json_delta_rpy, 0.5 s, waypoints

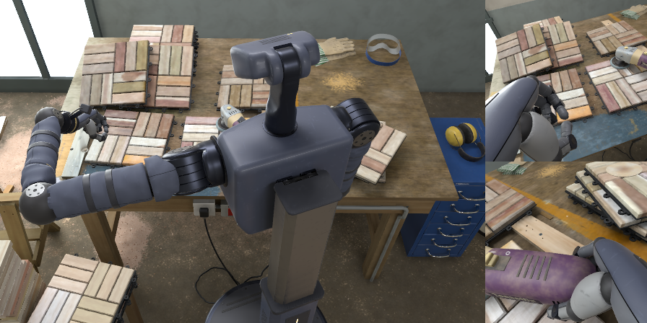R 490 -124 70, 65 12 -75, 6 -99 -10, 38, tips 14 11 127, 20 72 125, 3 57 125, -12 58 122, -28 60 109. L 471 380 323, -16 -44 -88, -94 34 0, 0, tips 18 -37 106, 19 -56 108, 6 -44 74, -10 -40 66, -21 -39 60. Base. Camera -650 366 1380, 62 -24 -75, -36 -93 1

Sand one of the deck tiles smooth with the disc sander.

{"right": {"position": {"x": 55.3, "y": 65.6, "z": 3.4}, "rotation": {"roll": -0.1, "pitch": -1.4, "yaw": 7.6}, "grip": 0.24, "thumb": {"thumb_x": 4.2, "thumb_y": 23.1, "thumb_z": -1.9}, "index": {"index_x": -0.4, "index_y": -18.2, "index_z": -5.2}, "middle": {"middle_x": 2.2, "middle_y": -11.4, "middle_z": -5.7}, "little": {"little_x": 0.1, "little_y": 0.3, "little_z": 0.0}}, "left": {"position": {"x": 0.1, "y": 0.4, "z": -0.2}, "thumb": {"thumb_x": -0.2, "thumb_y": 0.0, "thumb_z": 0.4}, "index": {"index_x": 0.1, "index_y": 0.0, "index_z": -0.3}, "middle": {"middle_x": -0.1, "middle_y": 0.1, "middle_z": 0.3}, "ring": {"ring_x": -0.1, "ring_y": 0.5, "ring_z": 0.1}, "little": {"little_x": 0.2, "little_y": 0.0, "little_z": 0.1}}, "base": {"forward": 0.1, "left": 0.0, "turn_left": 0.0}}
